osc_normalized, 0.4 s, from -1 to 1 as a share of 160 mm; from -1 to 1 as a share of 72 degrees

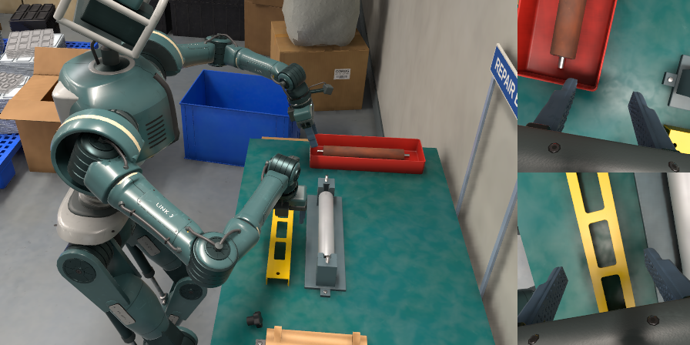R 421 -27 891, 0 33 -94, 100 -1 0, 85. L 497 314 921, 35 1 -94, 0 -100 -1, 58. Base. Camera 450 -1125 1827, -7 81 -59, 100 8 0

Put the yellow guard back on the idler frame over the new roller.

[-0.002, 0.063, -0.174, 0.001, -0.003, 0.004, -0.55, 0.000, 0.000, 0.000, 0.000, 0.000, 0.000, -0.06, 0.000, 0.000, 0.000]
